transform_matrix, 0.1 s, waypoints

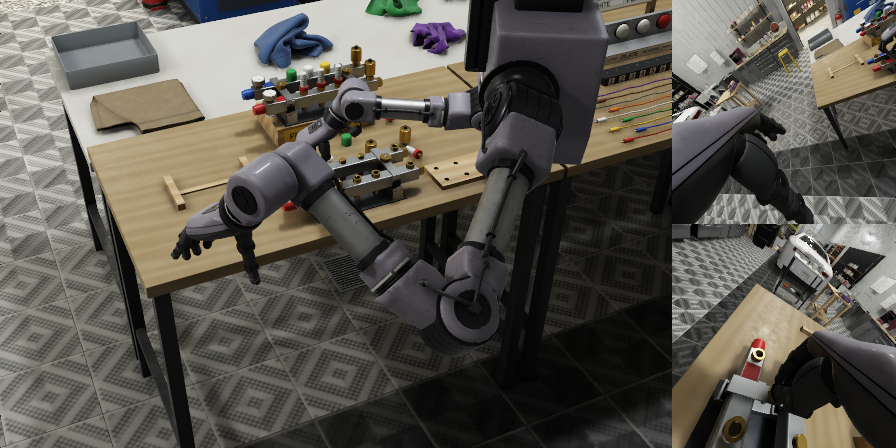R 451 -369 101, 0 1 -100, 96 28 1, 3, tips 16 41 121, 21 56 124, 5 61 124, -12 41 58, -27 38 54. L 480 401 459, 0 0 -100, -82 57 0, 96, tips 15 12 123, 26 -105 124, 5 -106 125, -16 -106 122, -40 -102 103. Base. Camera 202 1416 1335, 8 -79 -61, -99 -10 -1
right matrix: -0.278 0.961 0.005 0.451 0.961 0.278 0.007 -0.369 0.005 0.007 -1.000 0.101; gripper: 0.003; thumb: 0.016 0.041 0.121; index: 0.021 0.056 0.124; middle: 0.005 0.061 0.124; ring: -0.012 0.041 0.058; little: -0.027 0.038 0.054
left matrix: -0.573 -0.820 -0.001 0.480 -0.820 0.573 -0.002 0.401 0.003 -0.001 -1.000 0.459; gripper: 0.096; thumb: 0.015 0.012 0.123; index: 0.026 -0.105 0.124; middle: 0.005 -0.106 0.125; ring: -0.016 -0.106 0.122; little: -0.040 -0.102 0.103
base: 0.000 0.000 0.000

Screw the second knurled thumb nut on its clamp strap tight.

right matrix: -0.085 0.996 0.000 0.448 0.996 0.085 -0.001 -0.373 -0.001 0.000 -1.000 0.093; gripper: 0.000; thumb: 0.016 0.041 0.122; index: 0.021 0.055 0.124; middle: 0.005 0.058 0.123; ring: -0.011 0.041 0.057; little: -0.027 0.039 0.052
left matrix: -0.573 -0.820 -0.002 0.480 -0.820 0.573 -0.003 0.400 0.004 0.000 -1.000 0.458
